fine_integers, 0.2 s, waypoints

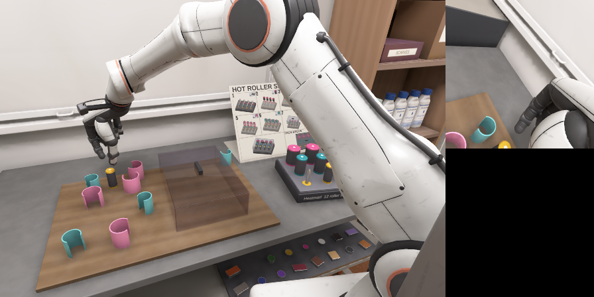R 629 534 126, -1 0 -100, 71 71 0, 18, tips 21 38 177, 23 94 178, 8 61 106, -14 57 93, -30 56 84. Base. Camera -115 283 540, 87 -12 -47, -13 -99 2
62910,53417,12618,-11993,-28953,28,1820,2146,3846,17665,2266,9443,17776,817,6150,10574,-1381,5698,9348,-3017,5553,8418,0,0,0

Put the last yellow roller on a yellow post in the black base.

63107,53505,11197,-11995,-28958,22,1785,2159,3832,17667,2242,9423,17768,758,6154,10584,-1388,5711,9305,-2981,5552,8417,0,3,-2
